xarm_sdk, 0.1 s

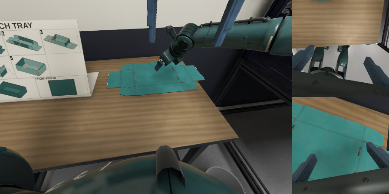R 652 -11 879, 58 26 -77, 66 -70 26, 110. L 351 -26 1099, 0 0 -100, 0 -100 0, 110. Base. Head 8 46. Camera 109 12 1177, 69 10 -72, 14 -99 0
right.set_servo_cartesian([651.8, -11.4, 879.1, 161.4, -35.4, 54.3])
right.set_gripper_position(850)
left.set_servo_cartesian([351.4, -26.3, 1098.8, -180.0, 0.0, 0.0])
left.set_gripper_position(850)
base.move(0.0, 0.0, 0.0)
head.move(8.3, 45.7)

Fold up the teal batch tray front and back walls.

right.set_servo_cartesian([640.4, 21.7, 856.9, 172.4, -30.1, 44.0])
left.set_servo_cartesian([351.5, -26.2, 1098.8, -180.0, 0.0, 0.0])
base.move(-0.3, 0.1, 0.0)
